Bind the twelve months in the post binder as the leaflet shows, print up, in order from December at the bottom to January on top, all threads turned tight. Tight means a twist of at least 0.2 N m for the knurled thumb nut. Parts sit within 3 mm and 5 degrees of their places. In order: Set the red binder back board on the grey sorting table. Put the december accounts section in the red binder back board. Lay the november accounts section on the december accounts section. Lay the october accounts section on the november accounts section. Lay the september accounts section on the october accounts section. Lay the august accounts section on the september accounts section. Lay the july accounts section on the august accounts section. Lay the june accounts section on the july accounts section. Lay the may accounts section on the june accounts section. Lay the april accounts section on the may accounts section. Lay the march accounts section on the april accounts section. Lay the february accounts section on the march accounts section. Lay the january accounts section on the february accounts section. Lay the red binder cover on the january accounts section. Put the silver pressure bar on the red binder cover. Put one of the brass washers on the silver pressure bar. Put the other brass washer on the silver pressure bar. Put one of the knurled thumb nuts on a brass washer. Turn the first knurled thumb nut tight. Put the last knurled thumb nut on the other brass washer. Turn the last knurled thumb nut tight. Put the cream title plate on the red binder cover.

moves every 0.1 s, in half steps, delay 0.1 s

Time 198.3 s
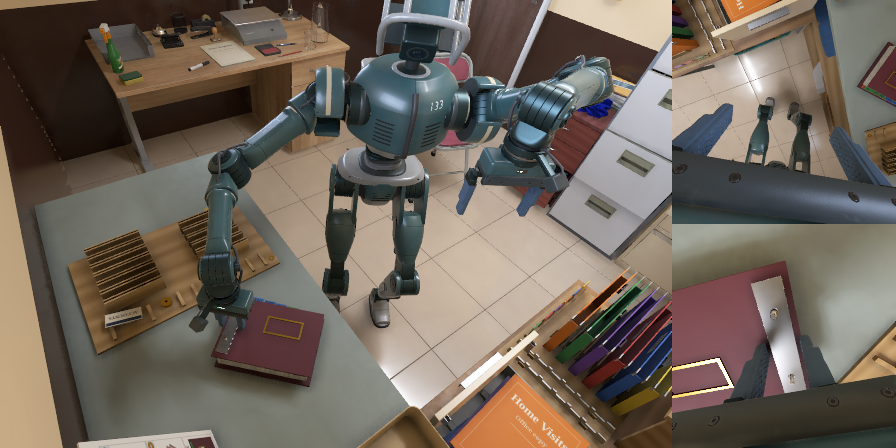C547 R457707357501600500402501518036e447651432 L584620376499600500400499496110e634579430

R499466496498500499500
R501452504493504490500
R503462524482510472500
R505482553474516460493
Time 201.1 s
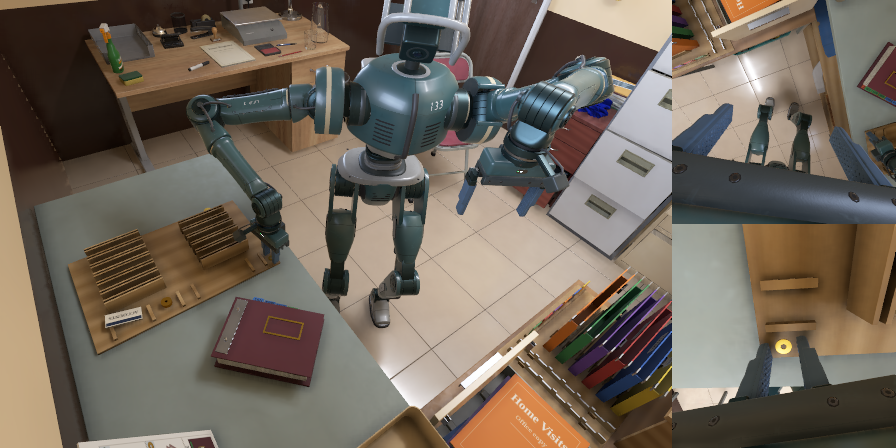C547 R472720419501600500427500569029e425639472 L584620376499600500400499496110e634579430

R500508500500500500496
hold
R500508500500500500496
R500508500500500500496
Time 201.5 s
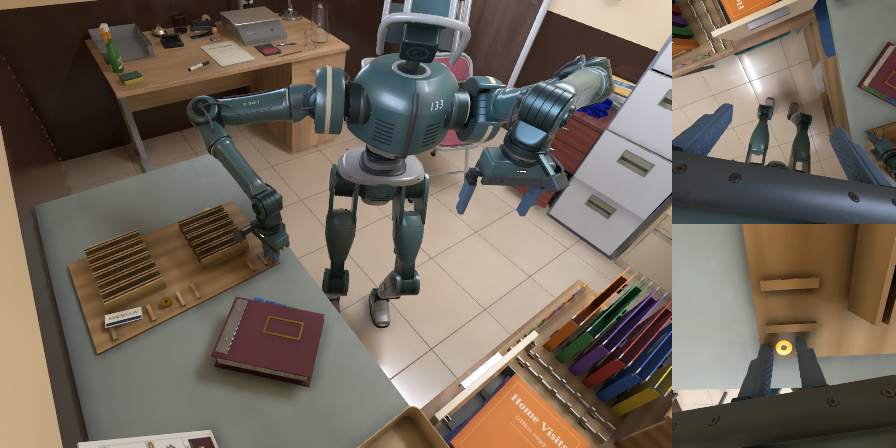C547 R472720419500600500427500569025e425639472 L584620376499600500400499496110e634579430

R498508501500500500496
R498508501500500500496
R498508501500500500496
R500508500
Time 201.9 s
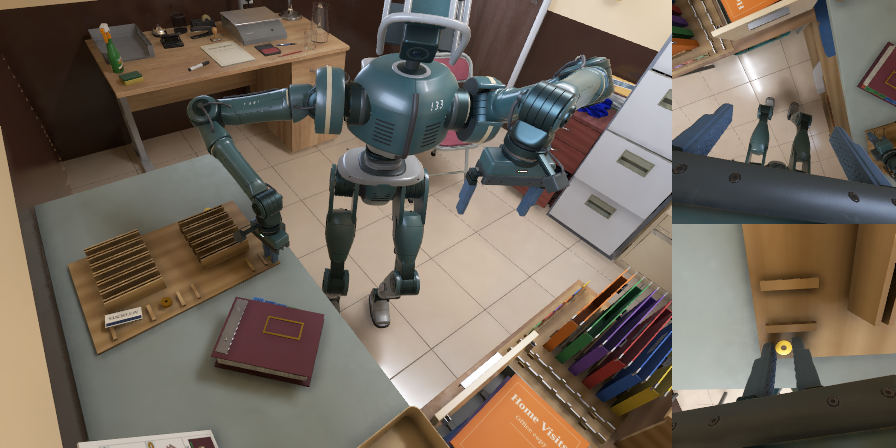C547 R472720419500600500427500569018e425639472 L584620376499600500400499496110e634579430

R500508500500500500496
hold
R500508500500500500496
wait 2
R500492500
R500472500
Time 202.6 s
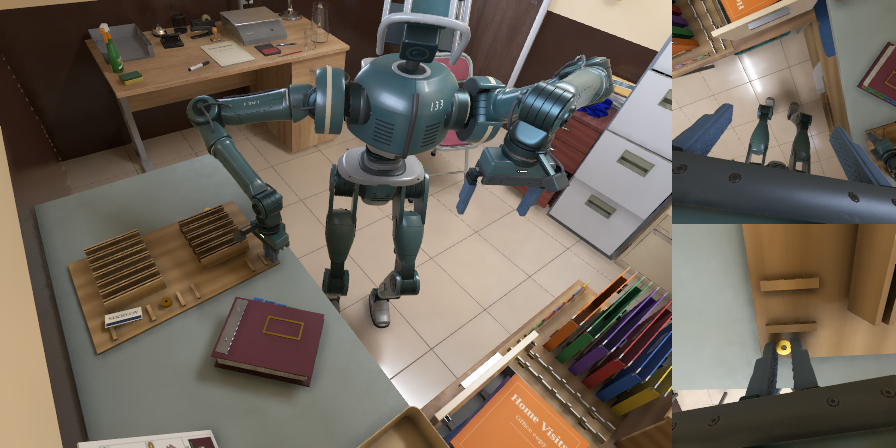C547 R472720419500600500427500569016e425639472 L584620376499600500400499496110e634579430

R499448498
R498438494498500499500
R496444466493500491500
R492462434489502484500
